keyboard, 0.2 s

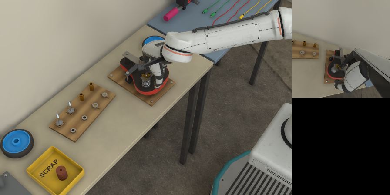R 29 1021 909, 0 100 -1, -36 1 93, 30, tips 22 31 176, 21 103 178, 9 62 106, -14 57 94, -30 56 85. Base. Camera 1146, 0 78 62, 100 0 0

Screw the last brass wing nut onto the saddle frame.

> a3 s4 e8 x3
